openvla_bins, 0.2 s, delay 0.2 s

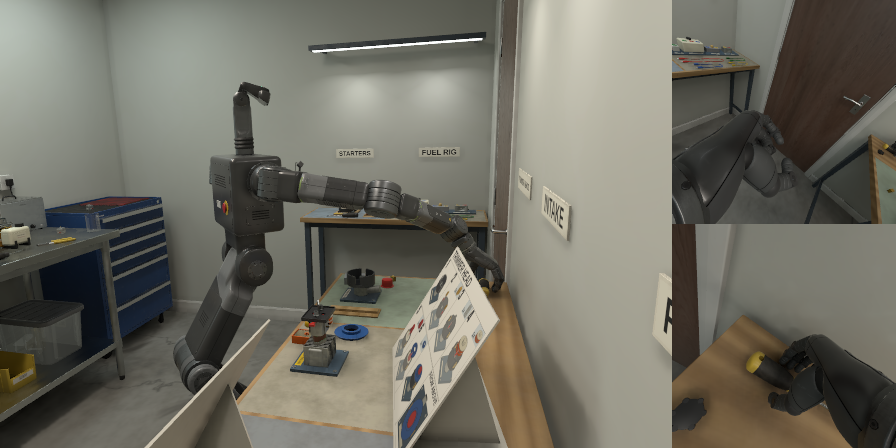R 486 203 1513, 3 97 25, 97 3 -24, 47, tips 15 16 125, 21 78 125, 4 78 125, -12 79 122, -27 80 109. L -33 -103 2078, 52 68 -52, -78 15 -60, 13, tips 18 -27 106, 18 -66 108, 7 -44 74, -10 -40 66, -22 -39 60. Base. Camera 1420, -3 -98 -20

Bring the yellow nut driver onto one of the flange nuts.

128 128 128 128 128 128 61 128 134 128 128 122 128 128 122 128 128 122 127 128 122 128 128 128 128 128 128 128 36 128 128 128 128 128 128 128 128 128 128 128 128 128 128 128 128 128 128
